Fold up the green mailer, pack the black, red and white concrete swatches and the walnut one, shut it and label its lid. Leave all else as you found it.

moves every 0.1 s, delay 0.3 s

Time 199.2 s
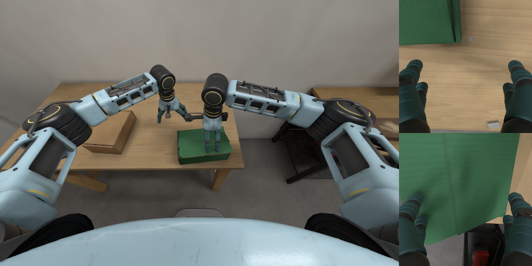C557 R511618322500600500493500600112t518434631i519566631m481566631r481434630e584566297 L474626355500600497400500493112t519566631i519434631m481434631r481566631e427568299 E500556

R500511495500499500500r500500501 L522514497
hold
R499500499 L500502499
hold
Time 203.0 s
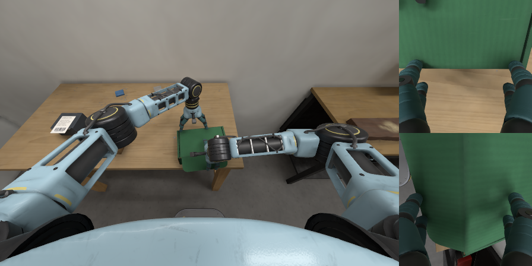C557 R513644314495591541489459591112t519434631i519566631m481566631r481433631e590579290 L492640353501599490401500488112t518567631i519433631m481434631r481566631e443573301 E500556

R498496515508500501500t500503501r500504501e499497502
R498489520499500500500r500505501e499488507 Li500503501
R497484523492500499500t500505503r500506502
R497481522486500498500r500507502
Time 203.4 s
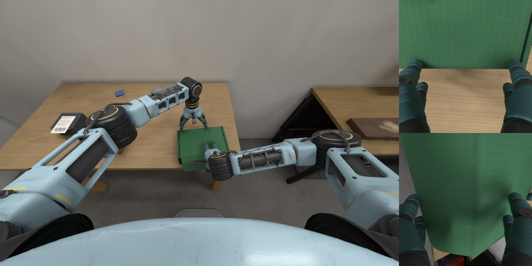C557 R512646315493582557490443581112t518431629i519566631m481566631r481430630e590582289 L492640353501599490401500488112t518566631i519433631m481434631r481566631e443573301 E500556

R497480519483500498500t501506503r500507503
R497478516483500498500 Lt501497500
R498476513487500499500t501505502r500506502
R498475513494500500500 Li500504502
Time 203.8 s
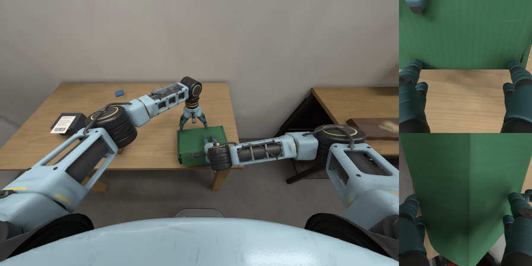C557 R512641321495589546489454588112t518433631i519566631m481566631r481433630e589577291 L492640353501599490401500488112t518566631i519433631m481434631r481566631e443573300 E500556

R497478515502500501500 Li500505502
R498483514506501501500 Lt501497502
R498489510506501500500t500503501
Lt502496502i500505502
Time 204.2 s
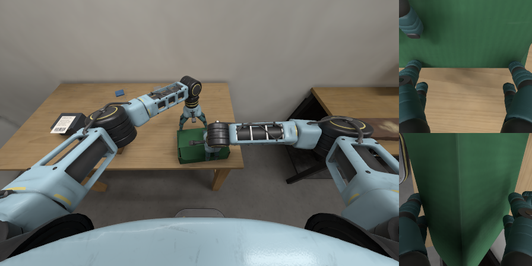C557 R511635324495593537488463592112t519435632i519566631m481566631r481435631e589573293 L492639353502599489401501488112t518566630i519433631m481434631r481566631e443572300 E500556

Rr500503502 Li500505502
Rt500502500r500502501
Li500506502
Ri500501498m500501498
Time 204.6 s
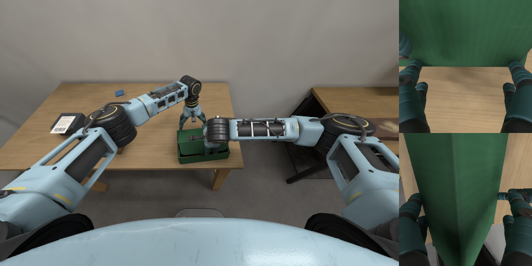C557 R511632327495591542489458590112t519435632i519566631m481566631r481435631e588572293 L492639353502599489401501488112t518567631i519433631m481434631r481566631e443572300 E500556

Ri500497501m500496501
Ri500484505m500484505
Ri500484504m500484504 Lt502495502i500507503
Ri500484504m500484504
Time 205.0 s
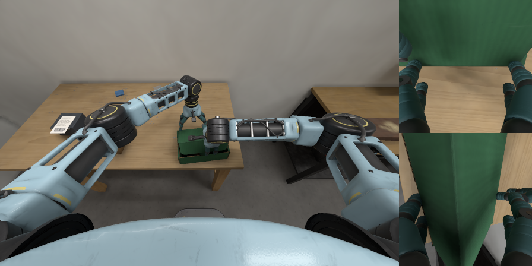C557 R511632327496591542489458590112t519435631i519566631m481565631r481435631e588572293 L492639353502599489401500488112t518567631i519433630m481434631r481566631e443572300 E500556

Ri500484502m500484502
Ri500484502m500484502
Ri500486501m500486501 Li500508503
Ri500489500m500489500
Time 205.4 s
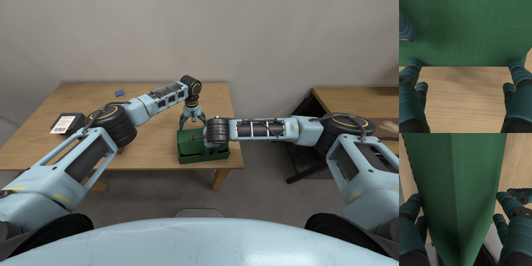C557 R511632327496591542489458590097t519435631i519548636m481547636r481435631e588572293 L492639353502599489401500488112t518567631i519433631m481434631r481566631e443572300 E500556

hold
Ri500490499m500491499
Ri500488499m500489499 Lt502494502i500509503
Ri500486499m500488499
